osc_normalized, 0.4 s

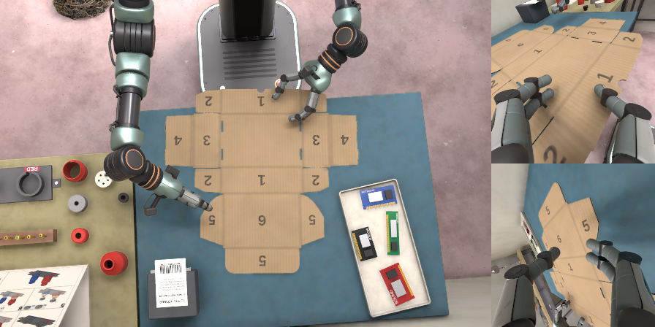R 661 -173 941, 38 63 -68, -35 -58 -73, 39, tips 0 -29 146, 12 27 147, -12 27 147. L 411 68 891, 54 -69 -48, -84 -51 -21, 63, tips 0 41 145, 12 -40 147, -12 -37 147. Base. Camera 754 -64 2161, -15 1 -99, 7 100 0

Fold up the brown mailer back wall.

[0.000, 0.000, 0.000, 0.000, 0.000, 0.000, 0.37, 0.000, 0.000, 0.000, 0.000, 0.000, 0.000, 0.000, 0.000, 0.000, -0.048, 0.011, 0.041, 0.102, -0.202, -0.321, -0.01, 0.000, 0.000, 0.000, 0.000, 0.000, 0.000, 0.000, 0.000, 0.000, 0.000, 0.000, 0.000]
